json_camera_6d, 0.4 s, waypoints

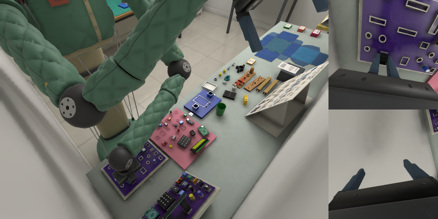R 200 -138 308, 31 95 -8, -28 17 94, 110. L -148 315 830, 6 65 76, 72 -56 42, 19. Camera 1649, -6 -65 -76
{"right": {"position": [0.200, -0.138, 0.308], "rotation": [-0.908, 0.271, -0.318, -0.280, 0.170, 0.945], "gripper": 0.110}, "left": {"position": [-0.148, 0.315, 0.830], "rotation": [-0.693, -0.520, 0.499, 0.719, -0.556, 0.417], "gripper": 0.019}}

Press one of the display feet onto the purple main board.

{"right": {"position": [0.200, -0.139, 0.309], "rotation": [-0.908, 0.271, -0.319, -0.280, 0.171, 0.945], "gripper": 0.110}, "left": {"position": [-0.148, 0.316, 0.830], "rotation": [-0.693, -0.521, 0.498, 0.719, -0.557, 0.417], "gripper": 0.034}}
